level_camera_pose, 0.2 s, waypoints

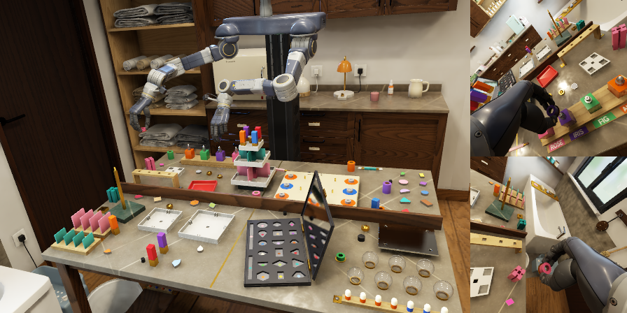R -474 531 1607, -3 100 -3, -77 -5 -64, 18, tips 15 27 124, 24 59 126, 6 61 126, -10 43 56, -22 42 51. L -133 614 1613, -1 100 -2, 35 2 94, 17, tips 15 -29 124, 24 -62 125, 6 -61 125, -10 -43 56, -22 -41 51. Base. Camera 752, -4 40 91, 100 9 0
R381633652497600497423495436018t500500500i500500500m500500500r500500500l500500500 L467654653499600498535502594017t500500500i500500500m500500500r500500500l500500500 B500500500

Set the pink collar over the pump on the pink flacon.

R381633652496600497423495436002t502513497i499495498m500491496r500499500 L467654653499600498535502594002t502488497i498509497m500503499
